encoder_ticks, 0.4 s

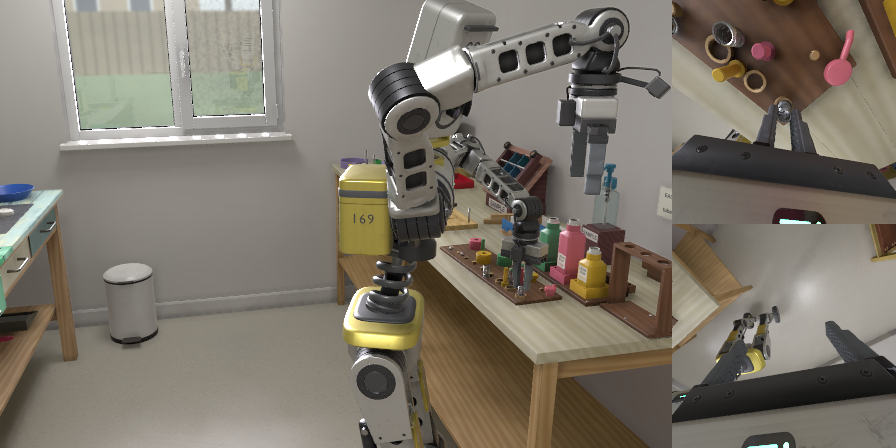R joints 9 137 17 96 141 -105 17, 302 -354 1331, 0 0 -100, 0 -100 0, 110. L joints 90 77 -118 128 -108 68 -69, 303 304 897, 0 0 -100, 84 -55 0, 19. Torso joints 475. Base. Camera 105 -1325 1534, -18 94 -28, 98 18 -1
2145,3602,2241,3141,3653,851,2244,110,3070,2925,706,3504,817,2824,1264,19,475,0,0,2048

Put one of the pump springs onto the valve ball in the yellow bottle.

2145,3602,2241,3142,3653,851,2244,110,3096,2939,730,3517,851,2861,1250,16,475,0,0,2048
